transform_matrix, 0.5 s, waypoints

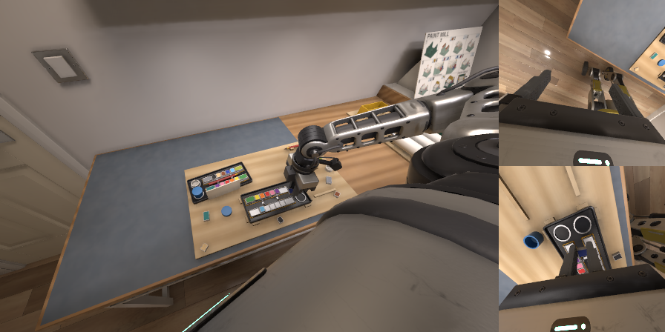R 263 -331 63, 0 0 -100, -91 41 0, 18. L 300 300 321, 0 0 -100, 0 -100 0, 110. Base. Head -34 50. Camera 104 -43 534, 53 -36 -77, -56 -83 0
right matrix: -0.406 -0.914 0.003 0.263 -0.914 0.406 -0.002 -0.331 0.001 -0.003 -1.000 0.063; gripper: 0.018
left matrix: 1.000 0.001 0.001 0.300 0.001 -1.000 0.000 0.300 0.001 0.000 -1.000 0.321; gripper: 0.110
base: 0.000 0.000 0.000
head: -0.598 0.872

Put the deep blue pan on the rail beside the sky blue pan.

right matrix: -0.265 -0.964 0.004 0.273 -0.964 0.265 0.000 -0.245 -0.001 -0.004 -1.000 0.050; gripper: 0.000
